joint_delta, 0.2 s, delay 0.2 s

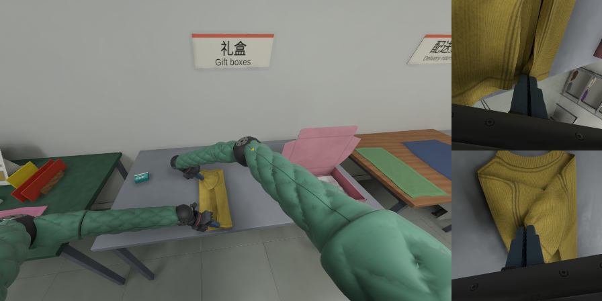R joints 77 -9 -122 51 79 -92 63, 843 103 31, 4 -61 -79, 5 -79 61, 3. L joints 52 47 -97 117 61 -28 74, 522 12 26, 5 -72 -70, 4 -69 72, 2. Torso joints 848. Base. Camera 152 -1 818, 78 -6 -63, -8 -100 0

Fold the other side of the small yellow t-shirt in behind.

R502503501505500499501508 L499499502502497498504509 B500500500
